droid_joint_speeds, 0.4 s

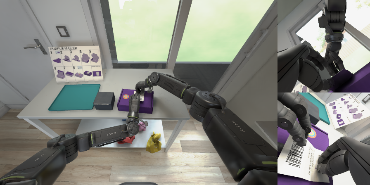R joints 72 12 -84 45 102 -44 -41, 661 -7 884, 5 7 -100, 48 87 9, 3, tips 12 32 104, 17 47 105, 4 47 106, -11 48 102, -23 49 91. L joints 40 20 -83 87 -69 -68 111, 582 3 915, 92 -10 -38, -37 4 -93, 28, tips 12 -15 104, 17 -55 105, 3 -56 105, -11 -56 103, -23 -57 92. Torso joints 745. Base. Head 0 45. Camera 134 0 1417, 71 0 -71, 0 -100 0

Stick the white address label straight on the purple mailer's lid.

[0.00, 0.00, 0.00, 0.01, 0.00, 0.00, 0.00, 0.89, 0.000, 0.000, 0.000, 0.000, 0.000, 0.000, 0.000, 0.000, 0.000, 0.000, 0.000, 0.000, 0.000, 0.000, 0.000, -0.03, 0.03, 0.00, 0.07, 0.01, -0.02, -0.04, 0.70, 0.002, -0.010, 0.003, 0.000, 0.000, 0.000, 0.000, 0.000, 0.000, 0.000, 0.000, 0.000, 0.000, 0.000, 0.000, 0.000, 0.000, 0.000, 0.000, 0.00, 0.00]
